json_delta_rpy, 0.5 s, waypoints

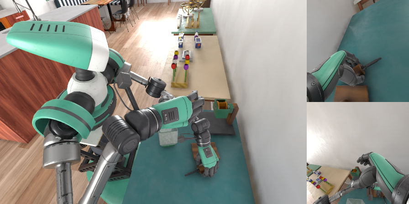R 464 -143 1204, 5 89 -46, 98 4 18, 71, tips 15 7 126, 21 92 126, 4 94 125, -12 96 122, -28 98 106. L 585 -155 764, -7 -4 -100, -49 87 1, 36, tips 15 -19 125, 21 -70 126, 4 -70 126, -13 -68 122, -28 -70 109. Base. Camera 466 -488 1512, -17 71 -69, 98 16 -8

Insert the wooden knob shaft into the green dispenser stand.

{"right": {"position": {"x": -0.3, "y": -0.7, "z": 0.7}, "rotation": {"roll": 0.0, "pitch": -0.1, "yaw": 0.0}, "grip": 0.86, "thumb": {"thumb_x": -0.3, "thumb_y": -9.1, "thumb_z": -1.3}, "index": {"index_x": 0.1, "index_y": 3.8, "index_z": -0.4}, "middle": {"middle_x": 0.0, "middle_y": 0.5, "middle_z": 0.0}, "ring": {"ring_x": 0.0, "ring_y": -0.4, "ring_z": 0.0}, "little": {"little_x": 0.7, "little_y": -1.3, "little_z": 0.7}}, "left": {"position": {"x": -0.3, "y": 0.2, "z": -0.6}, "rotation": {"roll": 0.0, "pitch": 0.0, "yaw": -0.5}, "grip": 0.18, "thumb": {"thumb_x": 4.1, "thumb_y": -42.6, "thumb_z": -16.6}, "index": {"index_x": -0.9, "index_y": 23.8, "index_z": -8.3}, "middle": {"middle_x": 0.8, "middle_y": 13.1, "middle_z": -5.4}, "ring": {"ring_x": 0.0, "ring_y": 3.9, "ring_z": -0.1}, "little": {"little_x": -0.1, "little_y": 4.2, "little_z": 0.0}}, "base": {"forward": -0.5, "left": -0.7, "turn_left": 0.0}}
